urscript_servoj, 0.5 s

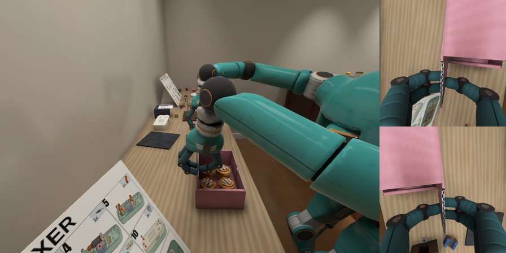R joints 111 61 -76 87 -82 77 -126, 604 -140 171, 19 19 -96, 98 -7 18, 0, tips 0 -10 129, 12 5 130, -12 5 130. L joints 98 56 -53 85 -93 89 -129, 608 145 174, 19 -21 -96, -98 -4 -19, 0, tips 0 10 129, 12 -5 130, -12 -5 131. Torso joints 417. Base. Camera 605 532 479, 4 -91 -40, -100 -3 -3
servoj([1.9454, 1.0580, -1.3216, 1.5101, -1.4307, 1.3356, -2.1948]) # right
rq_move(255) # right
set_thumb([0.000, -0.010, 0.129]) # right
set_index([0.012, 0.005, 0.130]) # right
set_middle([-0.012, 0.005, 0.130]) # right
servoj([1.7083, 0.9783, -0.9187, 1.4863, -1.6270, 1.5493, -2.2544]) # left
rq_move(255) # left
set_thumb([0.000, 0.010, 0.129]) # left
set_index([0.012, -0.005, 0.130]) # left
set_middle([-0.012, -0.005, 0.131]) # left
set_torso([0.417])
set_base([0.000, 0.000, 0.0000])

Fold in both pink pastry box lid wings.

servoj([1.9444, 1.0458, -1.3146, 1.4715, -1.3200, 1.3928, -1.7824]) # right
set_thumb([0.000, -0.002, 0.124]) # right
set_index([0.012, -0.001, 0.127]) # right
set_middle([-0.012, -0.001, 0.126]) # right
servoj([1.7046, 0.9593, -0.8989, 1.4387, -1.5272, 1.6150, -1.8190]) # left
set_thumb([0.000, 0.002, 0.124]) # left
set_index([0.012, 0.001, 0.127]) # left
set_middle([-0.012, 0.002, 0.126]) # left
set_base([0.000, 0.000, -0.0001])
